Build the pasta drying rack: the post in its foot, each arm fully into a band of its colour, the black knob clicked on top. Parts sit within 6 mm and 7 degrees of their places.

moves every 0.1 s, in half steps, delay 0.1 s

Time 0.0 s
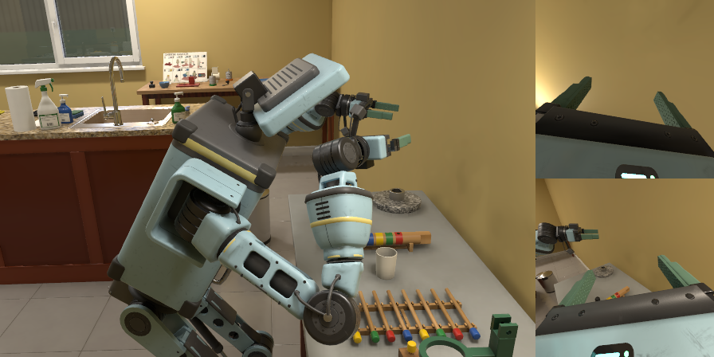C520 R569581521563507578577481439110e528642435 L598586611591509461540500592110e503618684

hold
B498502498
B494507493
B488513487
B483520480
B478526474
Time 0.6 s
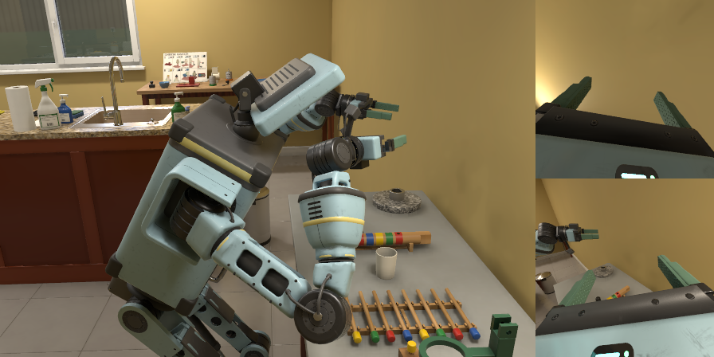C520 R563581522566507575574481436110e521642438 L596586611590509456544499590110e504618688

B474531470
B472533467
B470535465
B470535465
B471534466
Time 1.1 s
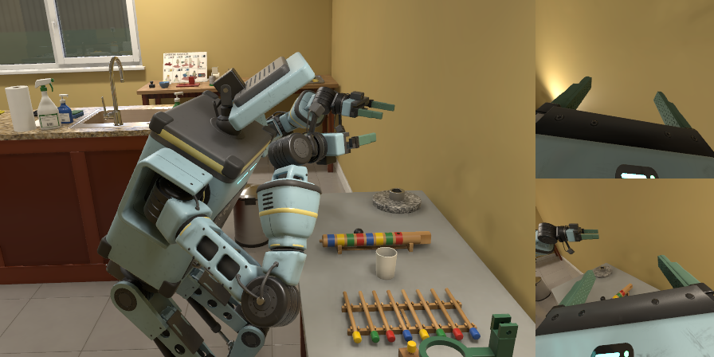C520 R547581530575507565565481427110e495642451 L591586614583509445555500584110e510618701

B474532469
B477528473
B481522477
B485516483
B491510490
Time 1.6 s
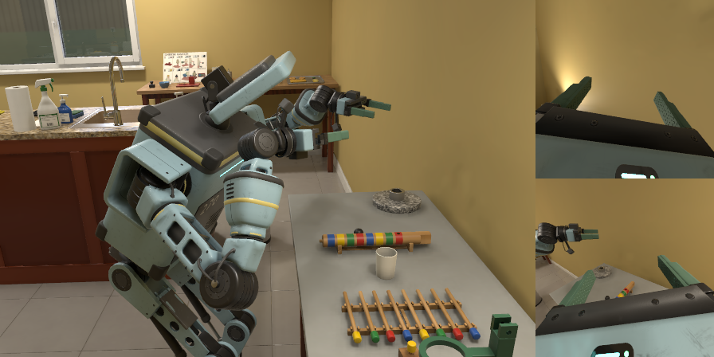C520 R538581536581507559559481422110e476642464 L588586617578509438562500579110e515618711

hold
hold
hold
hold
hold
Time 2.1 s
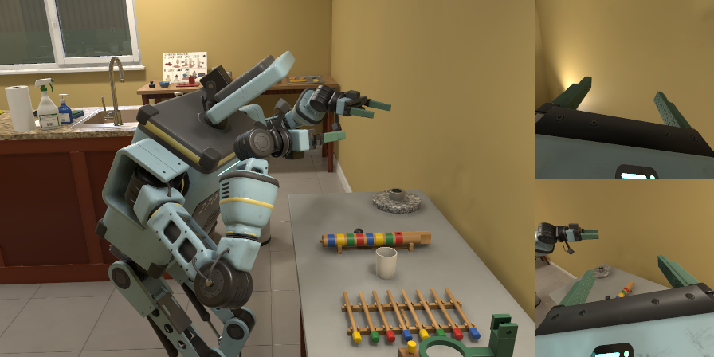C520 R537581536581507558559481421110e475642464 L588586616578509438562500578110e516618712

hold
hold
L502504500
L507524506498498508500
L512550509494496515500
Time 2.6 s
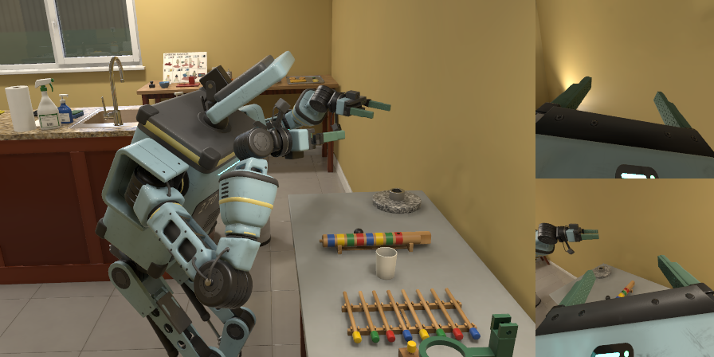C520 R537581536581507558558481421110e475642464 L589588617578510438562501579110e516620712

L517576504492496523500
L519596499491494529500e499548489
L516602487492492531500e505534487
L510602476494490533500e514526485
L504600466496488534500e527528474
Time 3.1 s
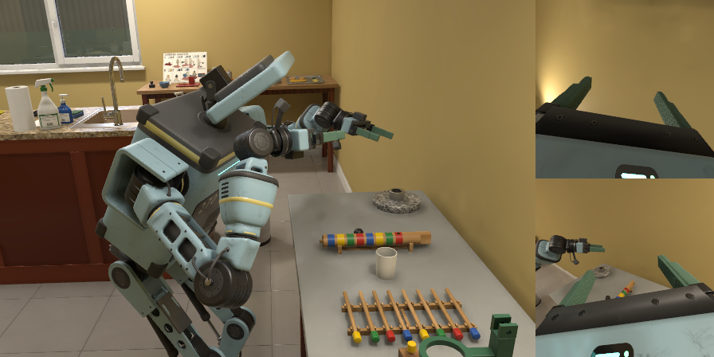C520 R537581537581507558558481421110e475642464 L593615614577528443552525582110e517631708

L498598458498488534460e535546459
L492596451499488535460e541560444
L485594445500488533460e539566436
L479592443500486533463e536564431
L475588444502486533500e531560427
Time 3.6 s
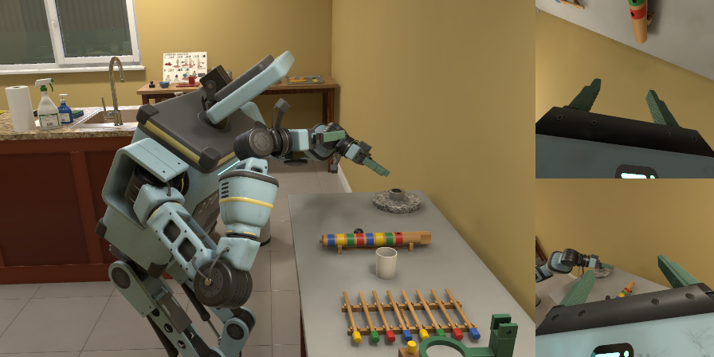C520 R537581537581507558558481421110e475642465 L590641600571552452531539587059e527647693

L469588445502484532500
L464586448502482532500
L461584451503482530500
L461578457505484528500
L467562467504488524500
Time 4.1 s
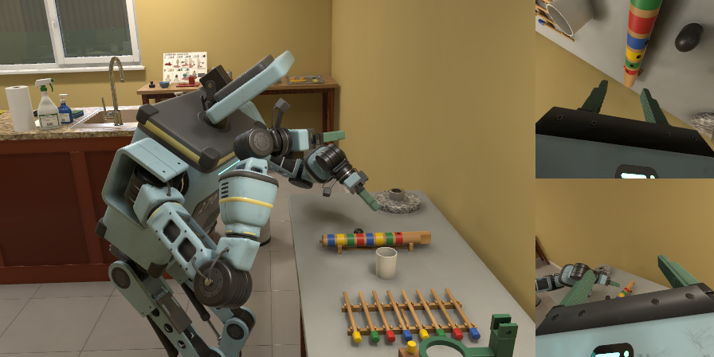C520 R537581537581507558558481421110e475642465 L580663587560571464506541591057e531660674

L475544477502490517500
L484524488
L495508497
hold
hold
L514514501500498500500
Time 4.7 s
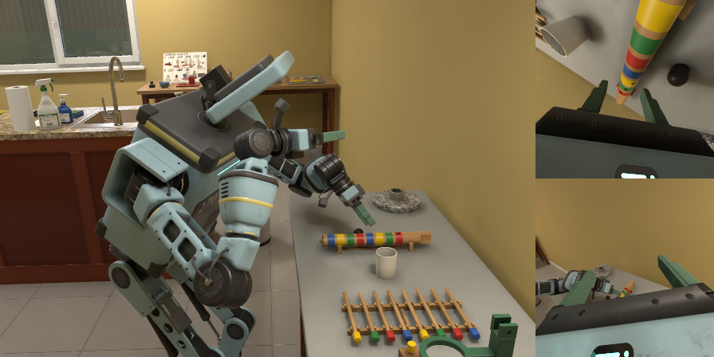C520 R537581537581507558558481421110e475642465 L577668585558574467500541591057e531663670

L528530503
L533536500
L530534495
L527534490
L525532490500498500500e496514484
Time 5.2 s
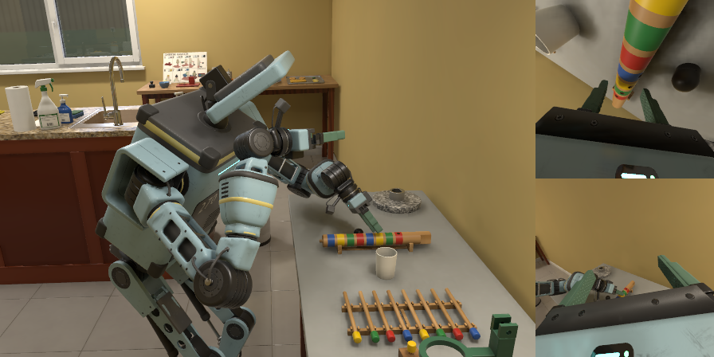C520 R537581537581507558558481421110e475642465 L585676584558575467499541591057e530665670

L521530489
L519526488
L512514493
hold
hold
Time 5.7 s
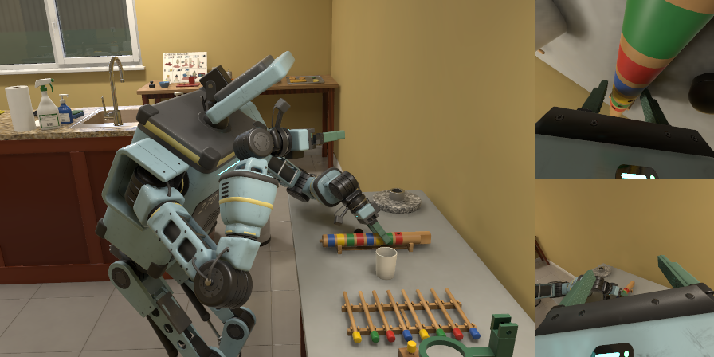C520 R537581537581507558558481421110e475642464 L589682582558575468499541591057e529667667

L500500500500500500460
L500500500500500500460
L500500500500500500460
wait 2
L500500500500500500460
L500500500500500500490
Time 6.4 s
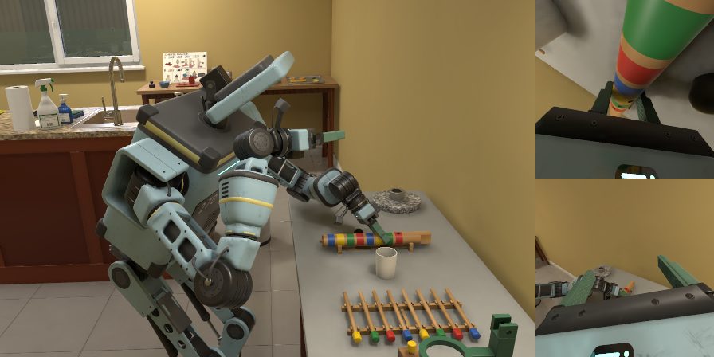C520 R537581537581507558558481421110e475642465 L589682582558575468499541591039e529667667

L500500500500500500490
L500500500500500500490
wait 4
L500482500
L500464500
L502454500
L500460500
L498476500
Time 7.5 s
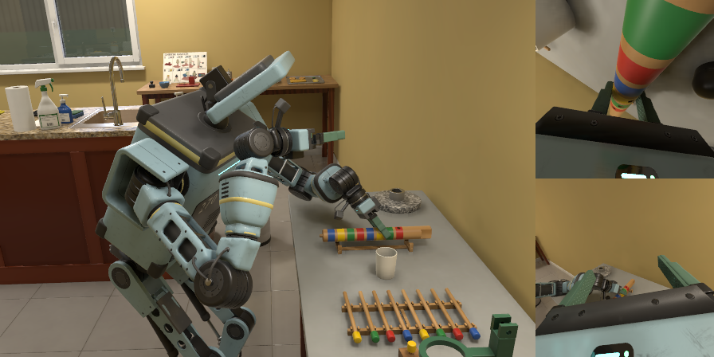C520 R537581537581507558558481421110e475642464 L589675582558575468499541591039e532664666

L500490500
hold
hold
R498494500 L500492500e503490505
R498480501e500482502 L500476500e511462513
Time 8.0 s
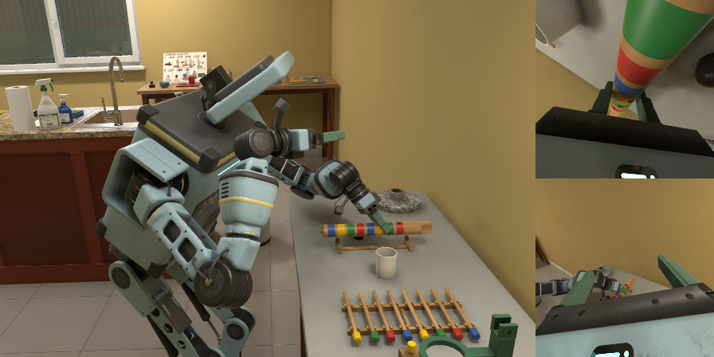C520 R537580537581507558559481421110e475641464 L589672582558574468499541591039e533663666

R498462501499500498500e497464503 L500458500499500498500e516434518
R498448501e497452503 L502446500e515424516
R498446500e497448503 L500444500e513424514
R500454500e493452502 L500450500e510430511
R500464500e487462503 L498464500e502438509
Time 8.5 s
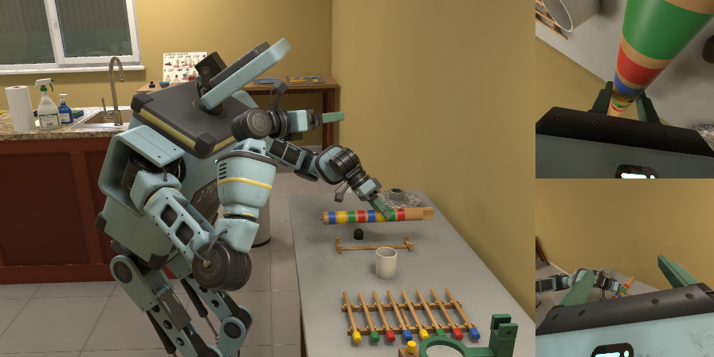C520 R536568537581506558558480421110e475629465 L590659582559574467499541591039e537644670

R502480499501500502500e478474505 L498480500501502502500e496444509
R505498497 L498498501e496468507
L498506501e499492504
Le501504502
hold
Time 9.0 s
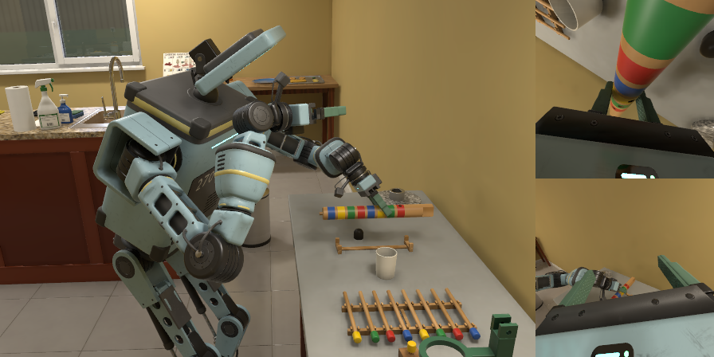C520 R537566536581507558559481421110e472627466 L589658582558574467499540591039e536637671

hold
L501494511495492505500
L503494521491484510500
L504492532488480514500
L505492538485476517500
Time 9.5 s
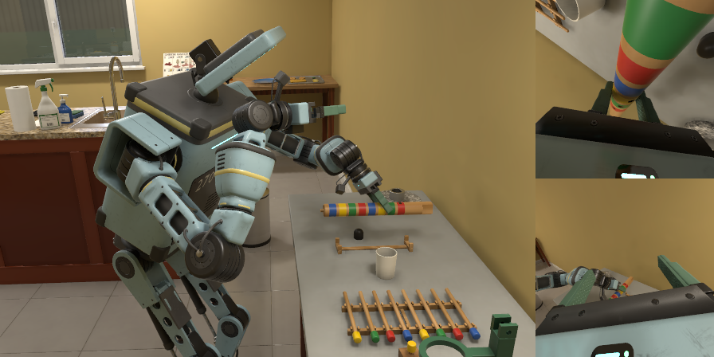C520 R537566536581507558559481421110e472626466 L590657586556576469488545588039e535637673

L506490541483472518500
L507490539483472518500
L507488537483472518500
L507488537483472518500
L507488537483472518500
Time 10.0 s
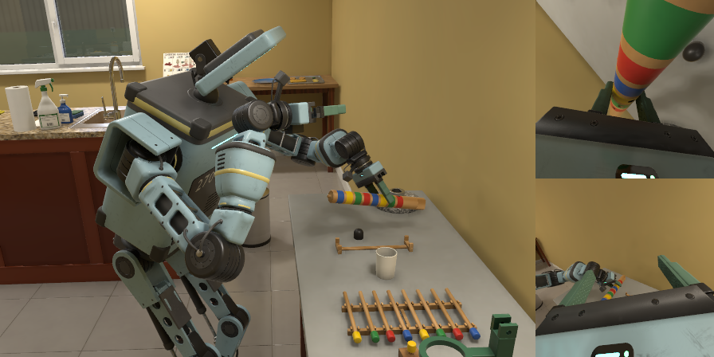C520 R537566537581507558559481421110e472626466 L592654596550581470457554573039e533636679

L507488539485472519500
L509486539485474519500
L509488537483474518500
L509488537483472518500
L507486539483472520500
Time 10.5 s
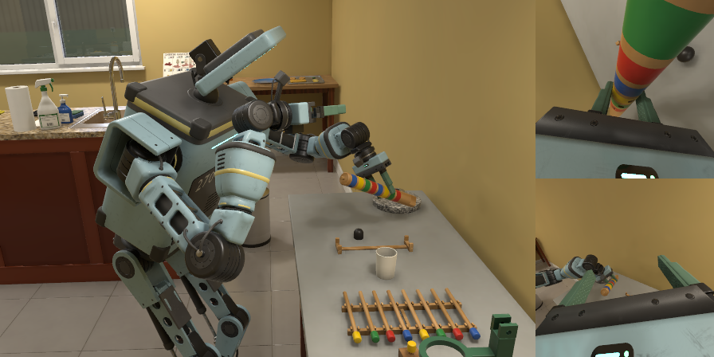C520 R537566537581507558559481421110e472626466 L594651608542585469429552547039e531634683

L508484541483472520500
L508484541485474519500
L510484544485474519500
L509484546485472519500
L509484548484472521500
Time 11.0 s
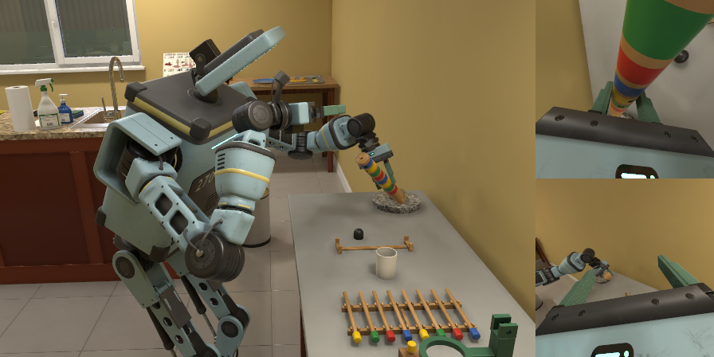C520 R537566537581507558559481421110e472626466 L596648619535587466413544522039e529632688

L508484549484472521500
L510482552485472519500
L509482556485472519500
L510482558483474518500
L509482562485474519500
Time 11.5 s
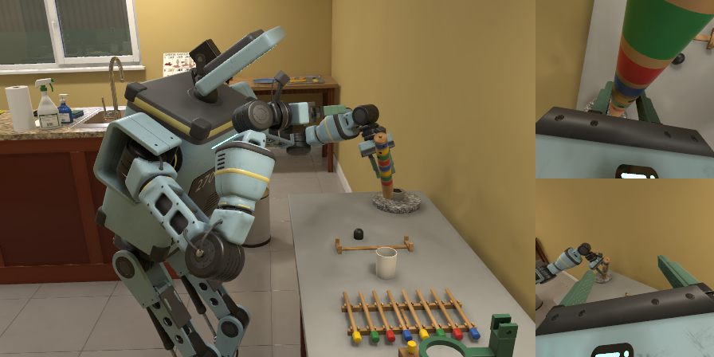C520 R537566537581507558559481421110e472626466 L599643633528588461404527492039e526629693

L510480566484472521500
L510480568484472521500
L509482572485474519500
L509482572487474517500
L509484562490478516500
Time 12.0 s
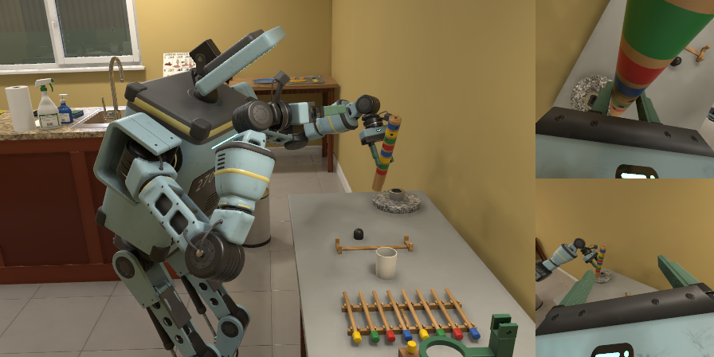C520 R537566537581507558559481421110e472626466 L602638654522586455407504463039e523624699

L505488545493486511500
L502492523497494505500
hold
hold
hold
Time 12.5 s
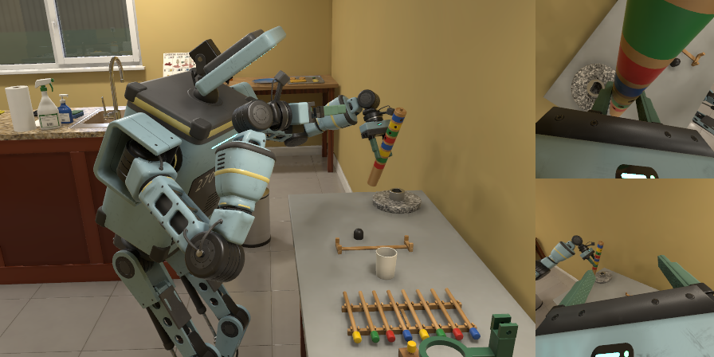C520 R537566537581507558559481421110e472626466 L603637658520586454409499459039e523622700

hold
L524498502495498497500
L550500504489498495500
L565500504487498495500
L569498505487498493500
L561498505489498493500
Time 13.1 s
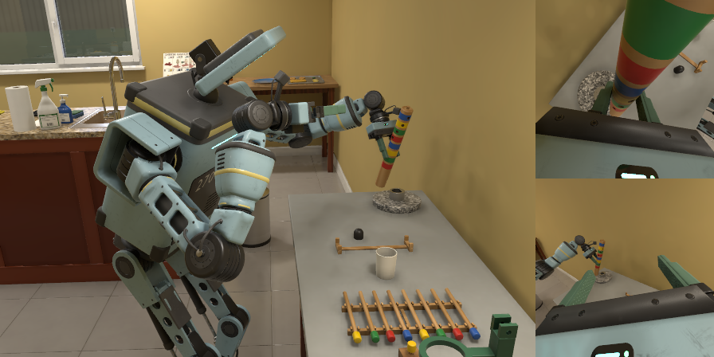C520 R537566537581507558559481421110e472626466 L614637659523582447409499458039e531622693

L547502503491498496500
L529508501495498497500
L515512500495500497500
L504512499493500496500
L502510500491500496500
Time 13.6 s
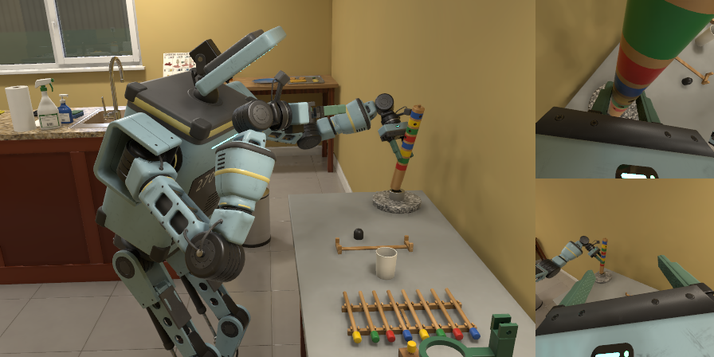C520 R537566537581507558559481421110e472626466 L623640659527576441409499458039e535622688

L496504509485500492500
L491500518478500490500
L487502528474500489500
L487504528476500490500
L489506520485498492500
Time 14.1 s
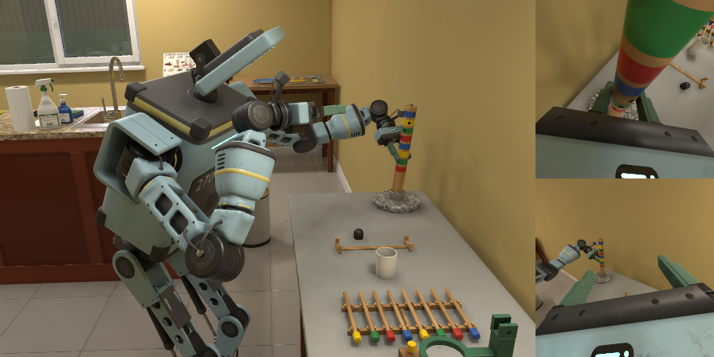C520 R537566537581507559559481421110e472626466 L621641664532563429409499458039e529627692

L493508513493498496500
L497506505
hold
hold
hold
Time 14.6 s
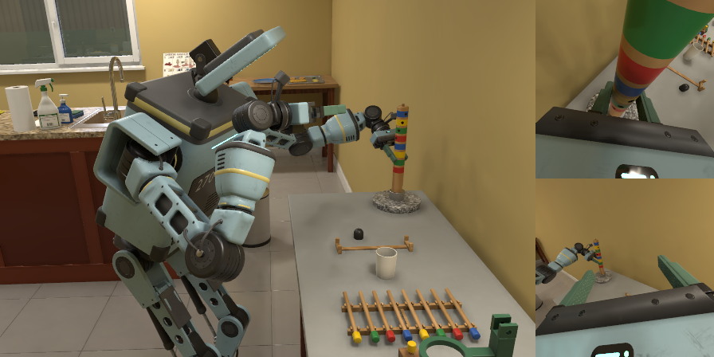C520 R537566537581507558559481421110e472626466 L620642666535558426410500457039e527629692

L498508501
L498518501
L500524502
L500522502500502502500
L500514500
L498506500500500500518
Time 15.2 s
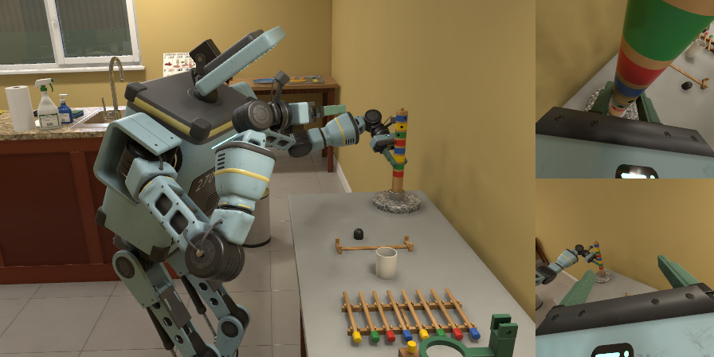C520 R537566537581507558559481421110e472626466 L620647666534557426409499458039e527630692

hold
hold
hold
hold
hold
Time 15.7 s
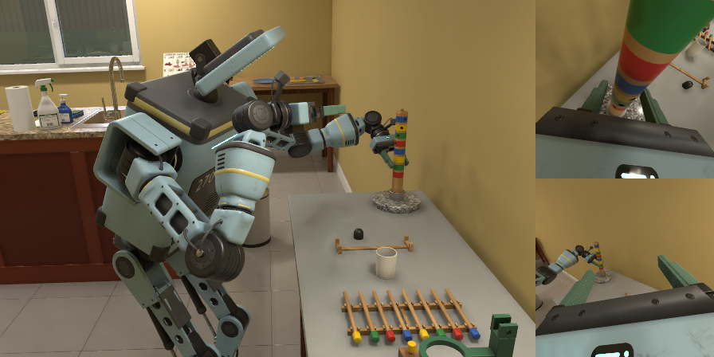C520 R537566537581507558559481421110e472626466 L620648666534558426409499458057e526631692

hold
hold
hold
hold
hold
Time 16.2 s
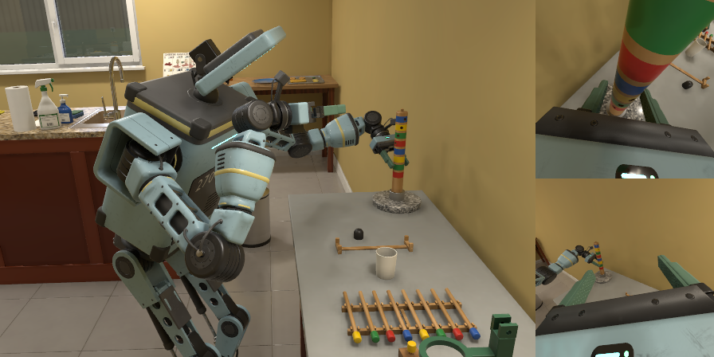C520 R537566537581507558559481421110e472626466 L620648666534558426409499458057e526631692

hold
hold
hold
hold
hold
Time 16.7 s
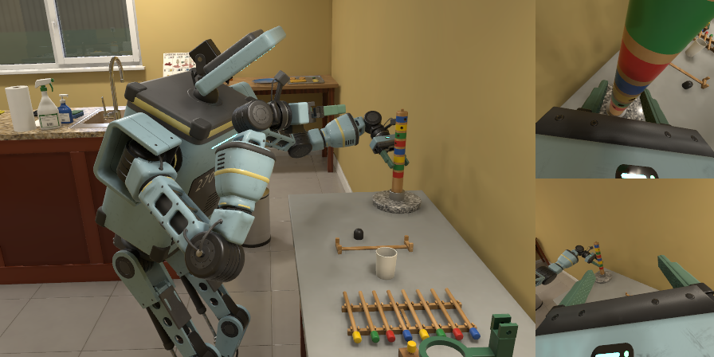C520 R537566537581507558559481421110e472626466 L620648666534558426409499458057e526631692

hold
L494486517
L485472533
L479464544
L476464548
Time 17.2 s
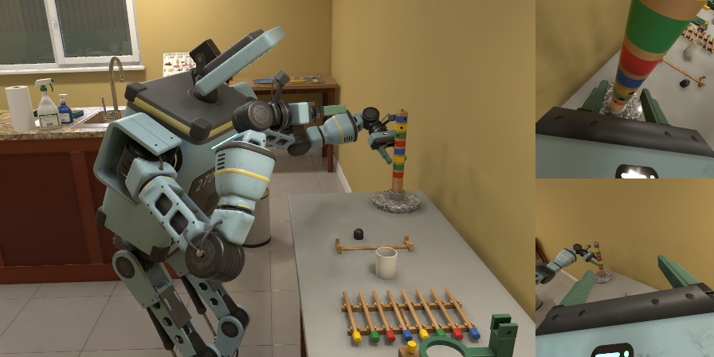C520 R537566537581507558559481421110e472626466 L617643672534558426409499458057e525628695

L471466548
L462470544
L443482537e454516528
L422494530500500500469e438534526
L411502527
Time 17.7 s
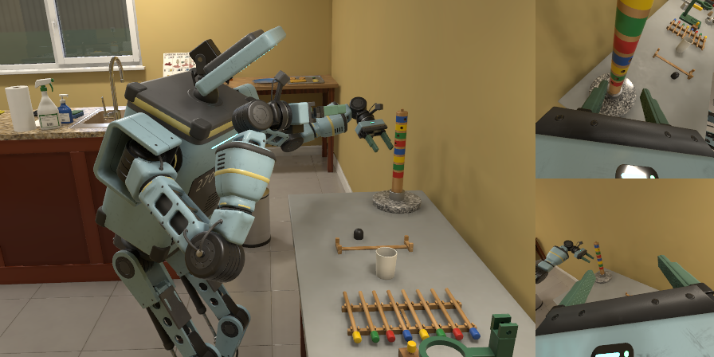C520 R537566537581507559559481421110e472626466 L604637683534558426409499457052e514630703

L404500528
L404502528
L409502527
L422502522e437520513
L443502514e449508514
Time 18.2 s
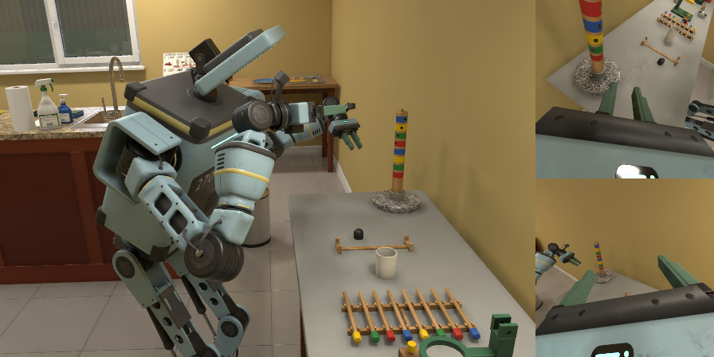C520 R537566537581507559559481421110e471626466 L578637691535558426410500457026e495639707

L467500508
hold
hold
R500500500
hold
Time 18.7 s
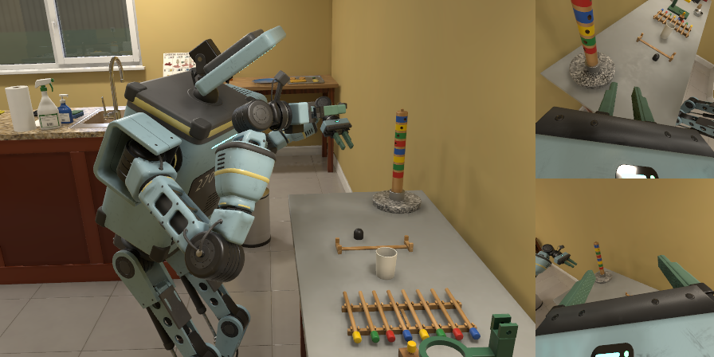C520 R537566537581507558559481421110e472626466 L575637691534558426409499458026e492640708

B501499499
B502497498
B503494497
B505490495
B507488493
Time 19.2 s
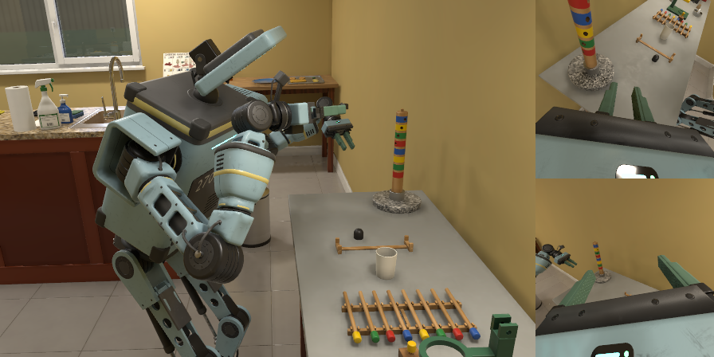C520 R537566532582507557558481421110e471626463 L577637686533558425409499459026e493640704

B508485491
B509483489
B511480488
B512478487
B513475485
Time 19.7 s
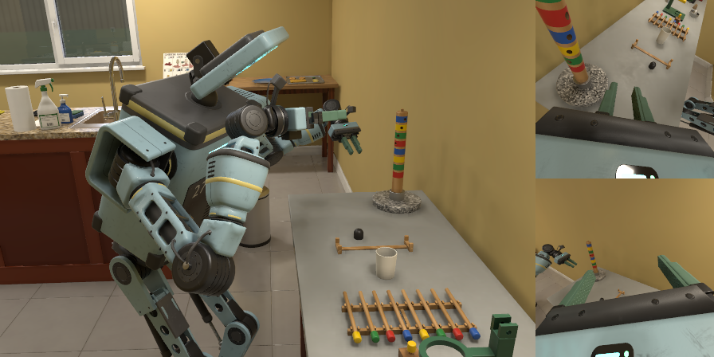C520 R535566518584507554554481418110e467626450 L582637670530558424407499463026e499640690

B514473484
B516471483
B517470482
B517468480
B518466479
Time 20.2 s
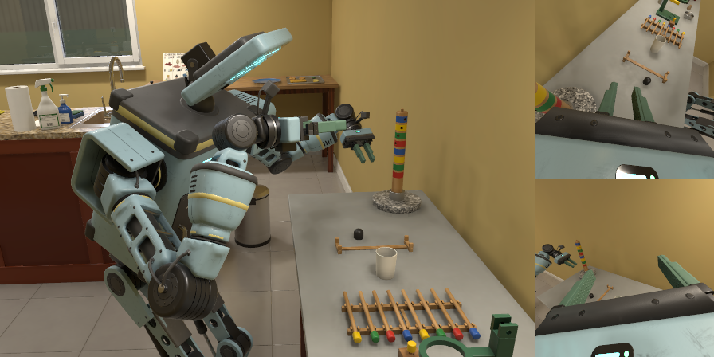C520 R531566490588507548548481414110e459626430 L589637638524558422405499470026e507640668

B519464479
B520463479
B520462478
B520462477
B521461476
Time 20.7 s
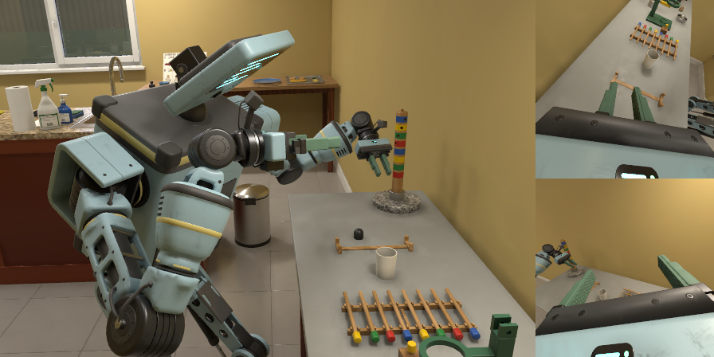C520 R524566459591507540541481411110e447626406 L594637602518558420402499478026e515640638

B521460476
B521460476
B521460476
B521460476
B521460476
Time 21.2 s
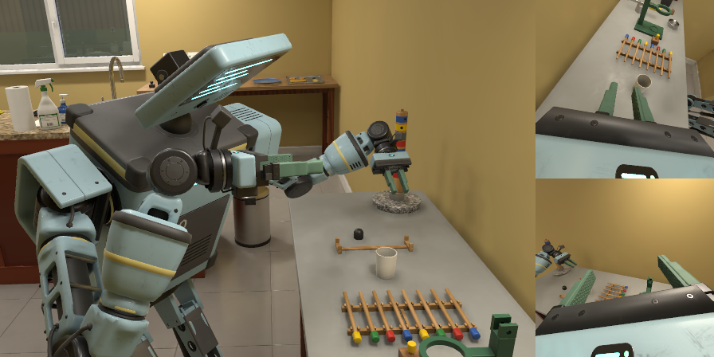C520 R513566426595507532532481407110e431626381 L596637562510558419401499487026e521640606

B521461476
B521462477
B520462478
B519463479
B518465479
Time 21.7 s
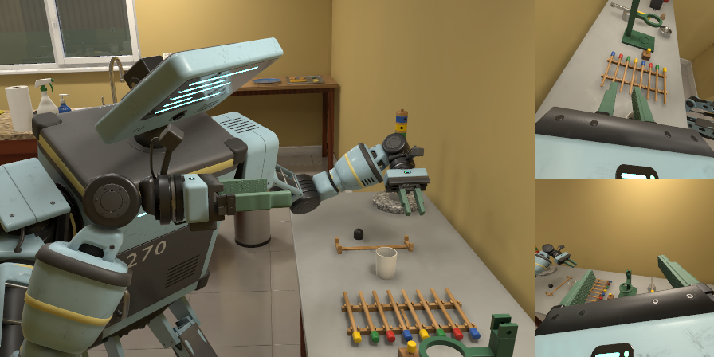C520 R502566399597507524525481405110e415626358 L595637528504558419400499495026e523640575

B518467480
B517469481
B516470482
B515472483
B514474484
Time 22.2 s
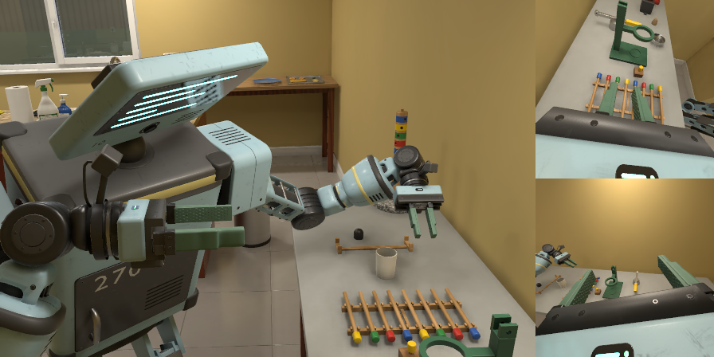C520 R488566374598507517518481403110e400626341 L591637495498558418400499502026e523640549

B513477486
B511479488
B510481489
B509484490
B507487492
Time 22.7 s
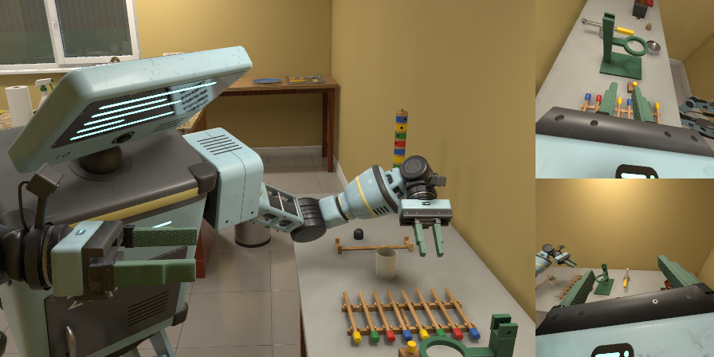C520 R480566361599507513514481403110e390626330 L588637478494558419400499506026e523640533

B506489494
B504492495
B503495497
hold
hold
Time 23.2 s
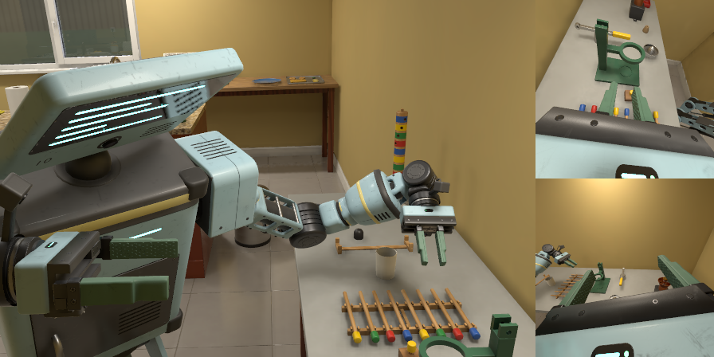C520 R478566356599507511512481403110e386626326 L587637471493558419400499508026e522640527

hold
hold
hold
hold
hold
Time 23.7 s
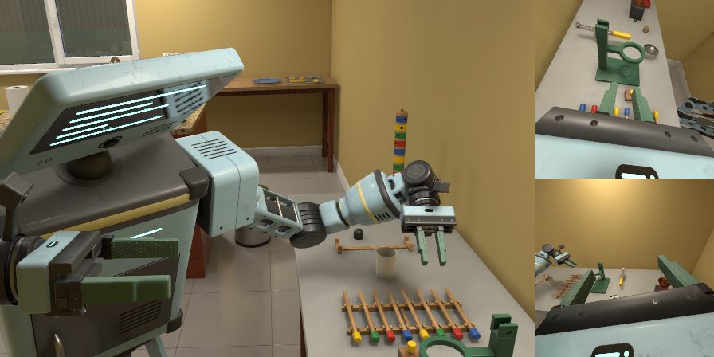C520 R478566356599507511512481403110e386626326 L587637472493558419400499508026e522640527

L487504509507498504500e489490518
L473508518515496508500e481480536
L466514522524496512500e479470544
L464522522530498514500e483466541
L471524517532498512500e495466530
